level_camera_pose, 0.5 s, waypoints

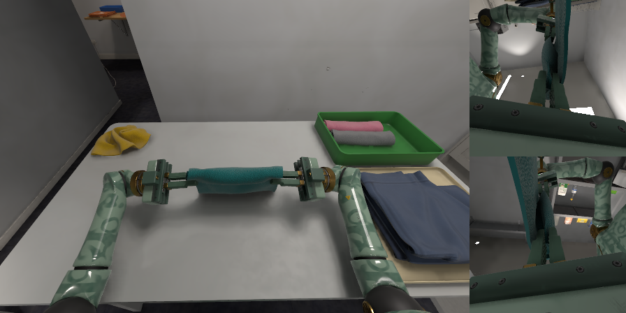R 105 380 298, -98 -16 -10, 3 35 -94, 7. L -109 379 294, 99 -15 -3, -3 -37 93, 8. Base. Head 0 45. Camera 522, 0 71 71, 100 0 0
R526595325402484490503535406007 L473595324599485497497463593008 B500500500 E500500

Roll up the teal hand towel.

R526595324402485488503549413005 L473595324599485495497450587006
